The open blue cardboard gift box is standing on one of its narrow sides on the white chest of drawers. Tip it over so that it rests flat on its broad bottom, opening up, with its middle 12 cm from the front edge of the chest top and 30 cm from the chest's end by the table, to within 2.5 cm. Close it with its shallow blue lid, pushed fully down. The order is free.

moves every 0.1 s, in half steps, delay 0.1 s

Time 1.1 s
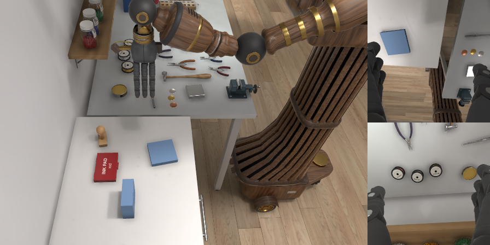C549 R474665561500600500507500400126t500425645i523574647m500574647r477574647e555636566 L482665443500600500494500600126t500576645i523426647m500426647r477426647e563636448

hold
Li500498499r500498499
L500498500i500490495r500490495
Li500486493r500486493
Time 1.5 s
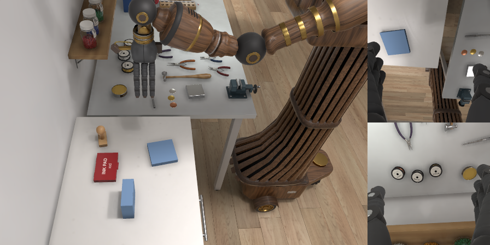C549 R474665561500600500507500400126t500425645i523574647m500574647r477574647e555636566 L482665443500600500494500600126t500576645i523425646m500426647r477425646e563636448

Li500480489r500480489
Li500484491r500484491
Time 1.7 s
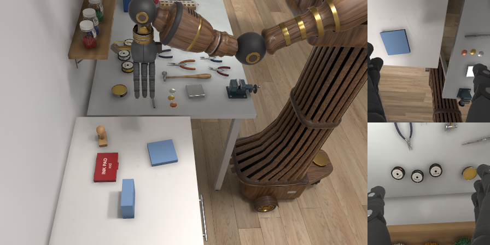C549 R474665561500600500507500400126t500425645i523574647m500574647r477574647e555636566 L482665443500600500494500600126t500576645i523413640m500426647r477413640e563636448

Li500487491r500487491
Li500491492r500491492
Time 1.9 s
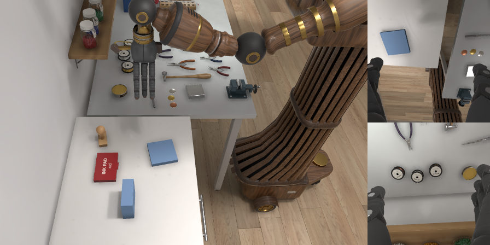C549 R474665561500600500507500400126t500425645i523574647m500574647r477574647e555636566 L482665443500600500494500600126t500576645i523403634m500426647r477403634e563636448

R502498501
Lt500499500m500501500
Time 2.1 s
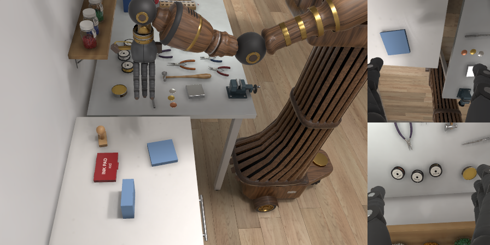C549 R474665561500600500507500400126t500425645i523574647m500574647r477574647e555636566 L482665443500600500494500600126t500576645i523400631m500426647r477400631e563636448

L503504488500500504500t500495500m500505500
L504510471499500508500
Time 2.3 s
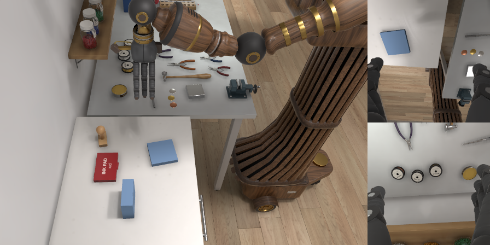C549 R474665561500600500507500400126t500425645i523574647m500574647r477574647e555636566 L482665443500600500494500600126t500575645i523398629m500427647r477398629e563636448

L507520446498498514500t500495500m500505500
R501498498 L510528423499498522500t500496500m500504500
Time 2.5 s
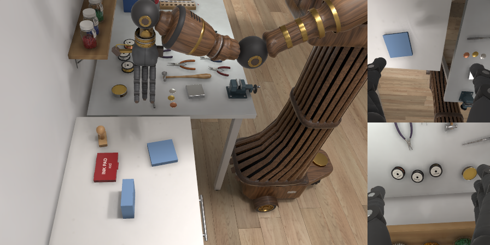C549 R474665561500600500507500400126t500425645i523574647m500574647r477574647e555636566 L482667439496600499493500600123t500571645i523398629m500431647r477398629e564638446

L512534409497498525500t500496500m500504500
L510534404497498527500t500498501i500500501m500505501r500500501
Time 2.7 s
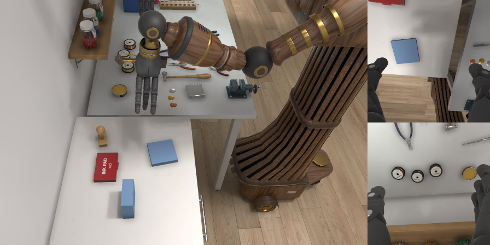C549 R474665561500600500507500400126t500425645i523574647m500574647r477574647e555636566 L483671427484599498492501600117t500568645i523398629m500434647r477398629e572646437

L510536404498498528500t500489503i500502502m500519503r500502502
L512536405498498528500t500499501i500500501m500504501r500500501
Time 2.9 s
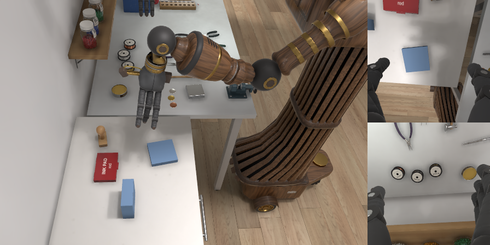C549 R474665561500600500507500400126t500425645i523574647m500574647r477574647e555636566 L484674419477597497492501600114t500568646i523397629m500436647r477397629e575648433

L512536405497498527500t500491501i500505504m500514501r500505504
L510536404497498527500t500503498i500499499m500490498r500499499
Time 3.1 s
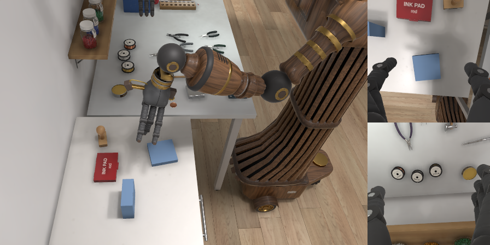C549 R474665561500600500507500400126t500425645i523574647m500574647r477574647e555636566 L485678408467594496491501600102t500564647i523398630m500444649r477398630e582652425

L510536404498498528500
L510536404498498528500
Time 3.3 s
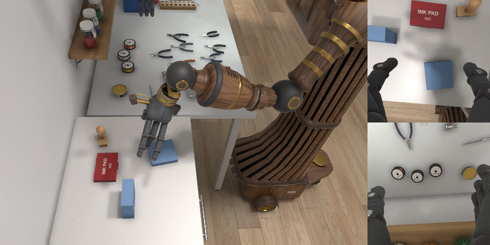C549 R474665561500600500507500400126t500425645i523574647m500574647r477574647e555636566 L486683395455589495490500600106t500564646i523399630m500440648r477399630e593655413

L510536404497498527500
L510536404496498529500
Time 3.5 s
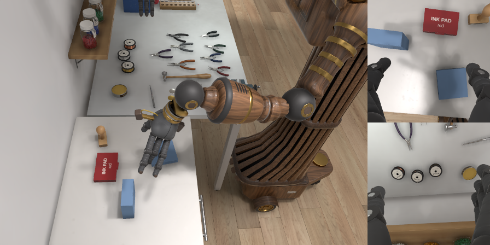C549 R474665561500600500507500400126t500425645i523574647m500574647r477574647e555636566 L487686387449586494490500599112t500566645i523398629m500436647r477398629e597655409

L511536406497498527500
L511536411497498527500
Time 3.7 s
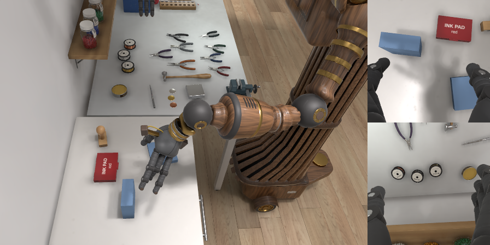C549 R474665561500600500507500400126t500425645i523574647m500574647r477574647e555636566 L488691374438578493489500599113t500566645i523398629m500435647r477398629e606654400

L509528425498498523500
L508518444499498517500
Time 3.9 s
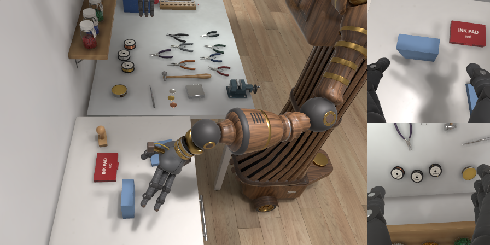C549 R474665560500600500507500400126t500425645i523574647m500574647r477574647e555636566 L489694366433574492488500599113t500566645i523398629m500435647r477398629e609653398

R501500503 L502510470498498510500
L499506493
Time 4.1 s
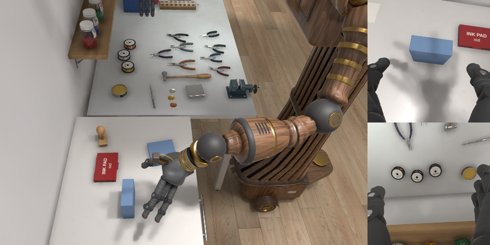C549 R475665561500600500507500400126t500425645i523574647m500574647r477574647e555636566 L489695361429569491487500599113t500566645i523398629m500435647r477398629e611652396

hold
L499498502
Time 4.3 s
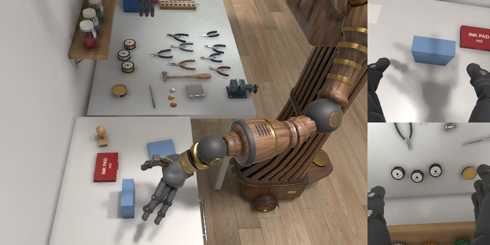C549 R474665561500600500506500400126t500425645i523574647m500574647r477574647e555636566 L489696361429569491487500599113t500566645i523398629m500435647r477398629e611652396

hold
hold
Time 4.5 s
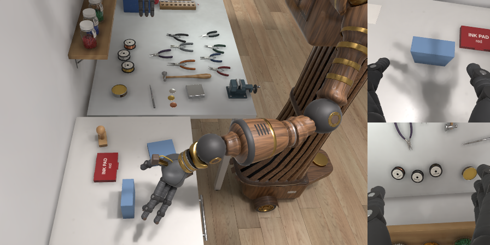C549 R474665561500600500506500400126t500425645i523574647m500574647r477574647e555636566 L489696361429569491487500599113t500566645i523398629m500435647r477398629e611652396

R501498498 L503500497
L504500500
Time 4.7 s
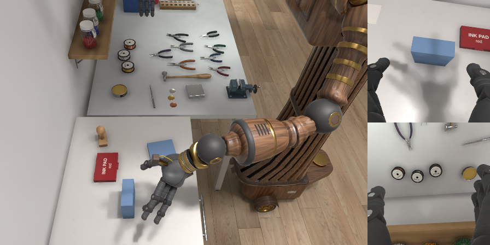C549 R475665561500600500506500400126t500425645i523574647m500574647r477574647e555636566 L489696361429569491487500599113t500566645i523398629m500435647r477398629e611652396

hold
L502498501
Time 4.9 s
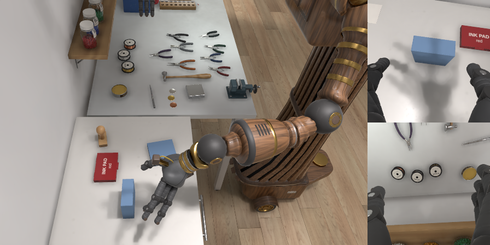C549 R474665561500600500507500400126t500425645i523574647m500574647r477574647e555636566 L489696361429569491487500599113t500566645i523398629m500435647r477398629e611652396

hold
hold
L487510499500504500500t500494500m500504500
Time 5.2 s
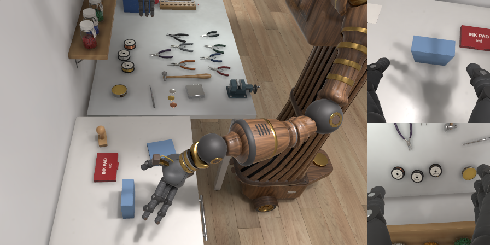C549 R475665561500600500507500400126t500425645i523574647m500574647r477574647e555636566 L489696361429569491487500599113t500566645i523398629m500435647r477398629e611652396

L474522499500506500500
L460534502500506500500t500495500
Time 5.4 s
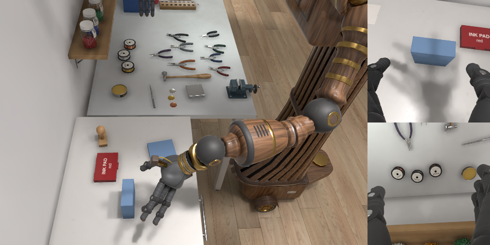C549 R475665561500600500507500400126t500425645i523574647m500574647r477574647e555636566 L486698361428569492490500599107t500563645i523398629m500438647r477398629e607652398

L453542501500508500500m500503500
L455540502t500499500m500503500
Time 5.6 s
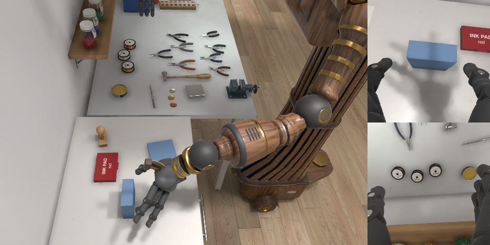C549 R474665561500600500507500400126t500425645i523574647m500574647r477574647e555636566 L481703361428569495493500600104t500561645i523398629m500439647r477398629e600650401

L465534500t500495500m500507500
L474528499t500491500m500511500
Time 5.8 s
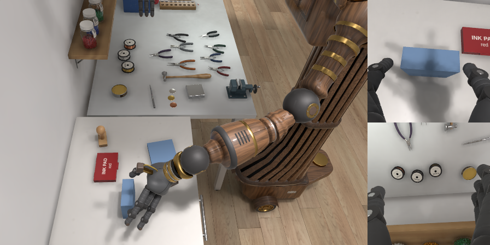C549 R474665561500600500507500400126t500425645i523574647m500574647r477574647e555636566 L478706361428569495493500600102t500561645i523398629m500441647r477398629e596649402

R502498501 L481522498t500490500m500511500
L489512500t500492500m500504500
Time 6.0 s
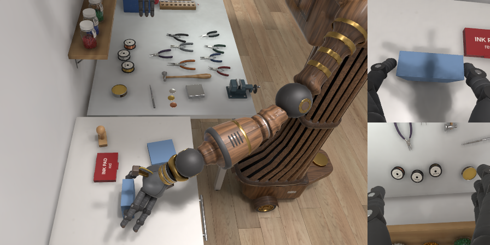C549 R474665561500600500507500400126t500425645i523574647m500574647r477574647e555636566 L475709361428569495493500600091t500556645i523398629m500447647r477398629e590646404

Lt500497500m500499500
Lt500503500i500501501m500505500r500501501
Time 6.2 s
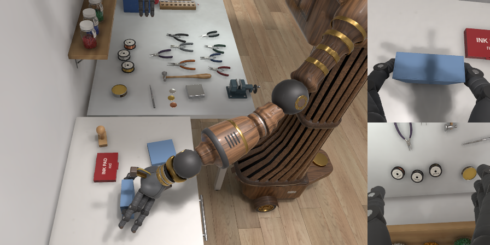C549 R474665561500600500507500400126t500425645i523574647m500574647r477574647e555636566 L474710361428569495493500600086t500553645i523398629m500449647r477398629e587644405

Lt500501501i500505504m500510500r500505504
R503498499 Li500506505m500509500r500506505
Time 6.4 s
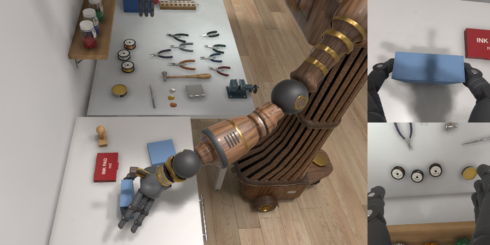C549 R474665561500600500506500400126t500425645i523574647m500574647r477574647e555636566 L474710361428569495493500600086t500555645i523399630m500451647r477399630e587644406

L502498501t500493500i500506505m500509500r500506505
L501498498500500500500i500506505r500506505
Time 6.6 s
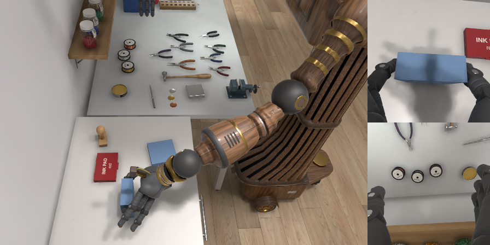C549 R475665561500600500506500400126t500425645i523574647m500574647r477574647e555636566 L474710361428569495493500600085t500556646i523402633m500453647r477402633e587644406

R498500499 L499500497t500492500i500507505r500507505
Lt500494500i500507505m500509500r500507505
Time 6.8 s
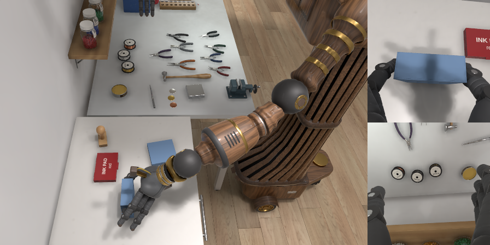C549 R474665561500600500507500400126t500425645i523574647m500574647r477574647e555635566 L474710361428569495493500600083t500553645i523406636m500452647r477406636e586644405

Li500507504r500507504
Lt500495500i500507504r500507504
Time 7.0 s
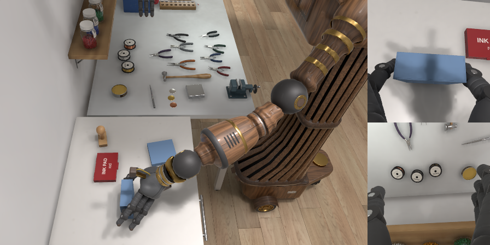C549 R474665561500600500507500400126t500425645i523574647m500574647r477574647e555635566 L474710361428569495493500600083t500553645i523409638m500452647r477409638e586644405

hold
L498498504i500505503r500505503
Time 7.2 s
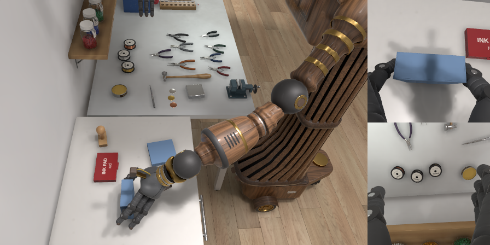C549 R474665560500600500507500400126t500425645i523574647m500574647r477574647e555635566 L474710360428569495493500600083t500553645i523414641m500452647r477414641e586644405

L498498505
hold
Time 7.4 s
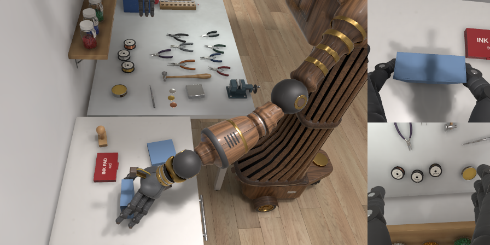C549 R474665561500600500507500400126t500425645i523574647m500574647r477574647e555636566 L474710361428569495493500600083t500553645i523417642m500452647r477417642e586644406

hold
hold
L505492504499494502500
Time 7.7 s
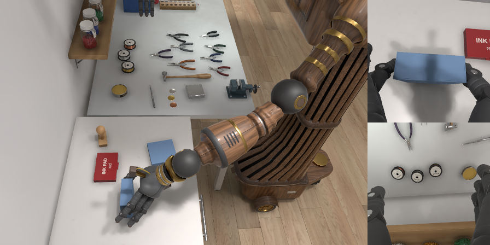C549 R474665561500600500507500400126t500425645i523574647m500574647r477574647e555636566 L474710361428569495493500600083t500553645i523417643m500452647r477417643e586644406

L511484509498486504500
L519482515498476504500
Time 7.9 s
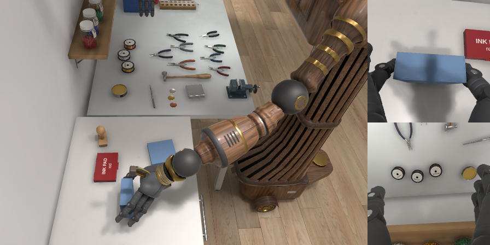C549 R474665561500600500507500400126t500425645i523574647m500574647r477574647e555636566 L474709362428569492490500600083t500553645i523418643m500452647r477418643e591648406

L525482518498470505500
L524488520498466510500
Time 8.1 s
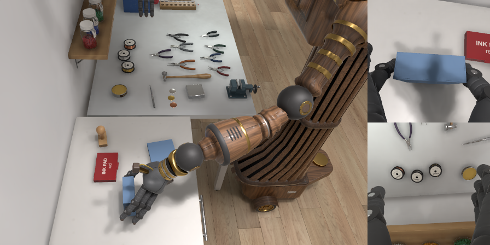C549 R474665560500600500507500400126t500425645i523574647m500574647r477574647e555636566 L477707363428568484480501598083t500553645i523418643m500452647r477418643e598654407

L519496522498464510500
L516502523497464507500
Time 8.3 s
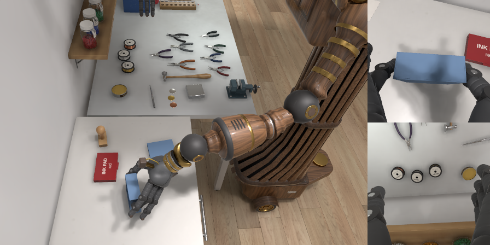C549 R475665561500600500507500400126t500425645i523574647m500574647r477574647e555636566 L479706364428566477471501596083t500553645i523418643m500452647r477418643e600656408

L517504521497464507500
L520506518497464507500
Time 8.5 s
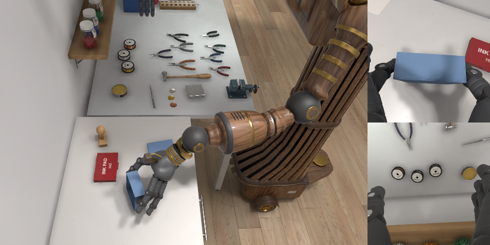C549 R474665561500600500506500400126t500425645i523574647m500574647r477574647e555636566 L481706367431563464455501589083t500553645i523418643m500452647r477418643e604661413

L523506517497468507500
L525514518499478506500
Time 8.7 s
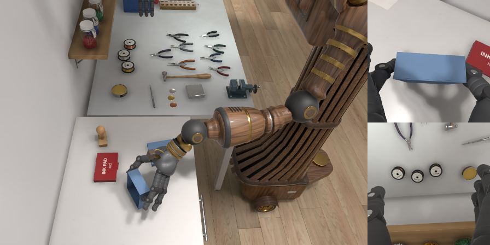C549 R474665561500600500506500400126t500425645i523574647m500574647r477574647e555636566 L483707369434561455444501583083t500553645i523418643m500452647r477418643e605664417

R501498498 L528520517501488503500
L533516524502496496500
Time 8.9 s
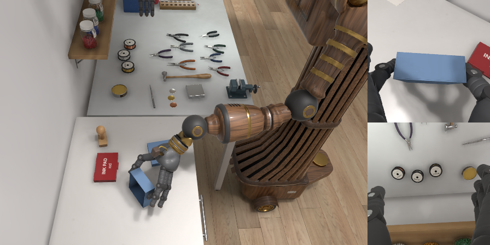C549 R475665561500600500506500400126t500425645i523574647m500574647r477574647e555636566 L485708370436559451439500579083t500553645i523418643m500452647r477418643e606665419

L539506531506500492500
L545510536509500491500
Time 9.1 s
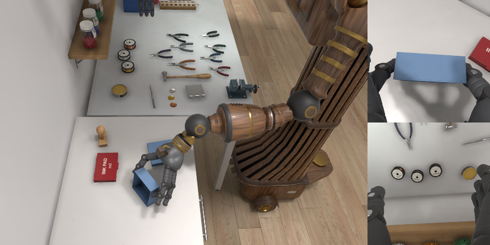C549 R474665561500600500507500400126t500425645i523574647m500574647r477574647e555636566 L490710374438561450437500578083t500553645i523418643m500452647r477418643e611667420

L544514533507500490500
L539522531507500490500
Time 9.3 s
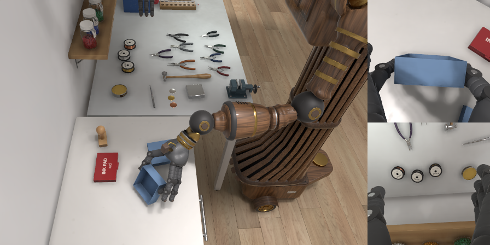C549 R474665561500600500507500400126t500425645i523574647m500574647r477574647e555636566 L494711377440564452437500578083t500553645i523418643m500452647r477418643e613668420

L535524529508500493500
L529526524507500494500
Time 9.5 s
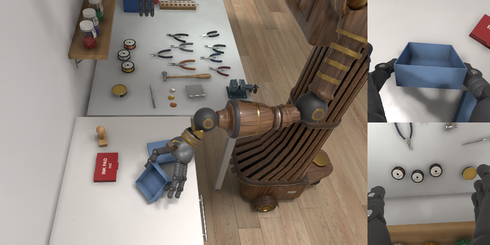C549 R475665561500600500506500400126t500425645i523574647m500574647r477574647e555636566 L498713380442567453437501578083t500553645i523418643m500452647r477418643e616669421

R499500497 L522528514505500494500
L516526509504500495500
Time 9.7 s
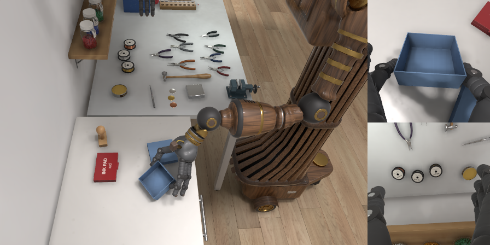C549 R475665561500600500506500400126t500425645i523574647m500574647r477574647e555636566 L501716383444569455437500578083t500553645i523418643m500452647r477418643e619670422

L512524508503500497500
L508516506
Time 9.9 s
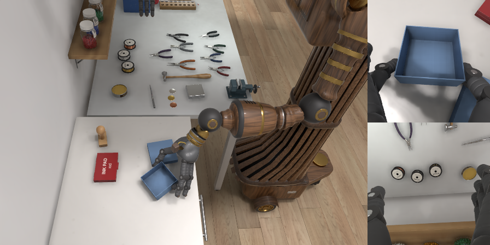C549 R474665561500600500507500400126t500425645i523574647m500574647r477574647e555636566 L503720385445571456437500578083t500554645i523418643m500452647r477418643e620671423

R502498501 L504504502501500498500
hold
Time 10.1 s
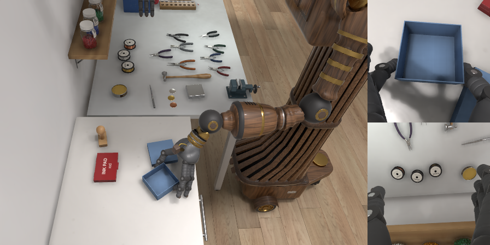C549 R474665561500600500507500400126t500425645i523574647m500574647r477574647e555636566 L504721385445572456437500578083t500554645i523418643m500452647r477418643e620671423

L500498500
hold
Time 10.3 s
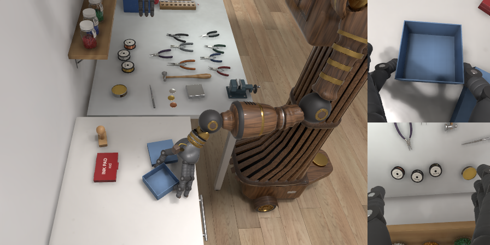C549 R474665561500600500507500400126t500425645i523574647m500574647r477574647e555636566 L504721385446572456437500578083t500554645i523418643m500452647r477418643e620671423

hold
L497498503
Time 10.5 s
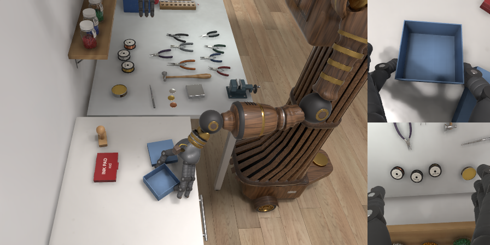C549 R474665560500600500507500400126t500425645i523574647m500574647r477574647e555636566 L505721385446572456437500578083t500554645i523418643m500452647r477418643e621671423

Lt500497500m500505500
L497498503t500501500m500501500
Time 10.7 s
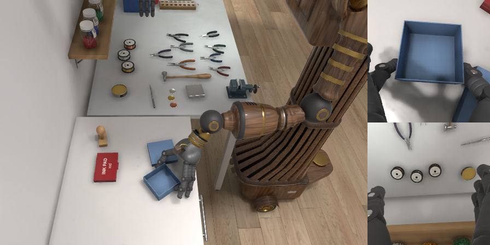C549 R475665560500600500507500400126t500425645i523574647m500574647r477574647e555636566 L505721385446572457437500578083t500554645i523418643m500452647r477418643e620671423

Lt500502500m500498500
L502496501t500503500m500497500
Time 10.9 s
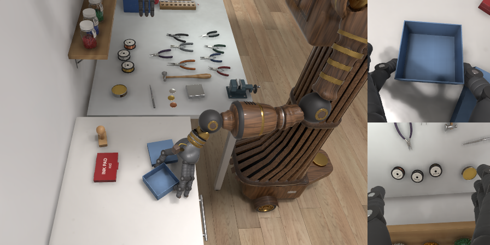C549 R474665561500600500506500400126t500425645i523574647m500574647r477574647e555636566 L504721385446572457437500578084t500554645i523418643m500452647r477418643e620671423

L503486499t500504500m500496500
L503472499t500507500i500494497m500492500r500494497
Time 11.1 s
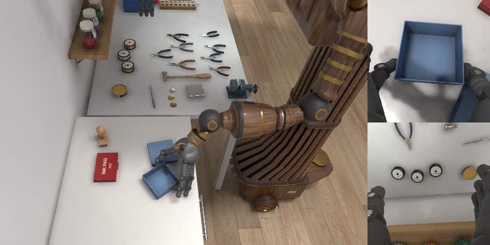C549 R474665561500600500506500400126t500425645i523574647m500574647r477574647e555636566 L504721385446572457437500578088t500556645i523418643m500450647r477418643e620671423

L502458510500502500500t500513500i500487492m500485500r500487492
L502446529500504500500t500510500i500487491r500487491
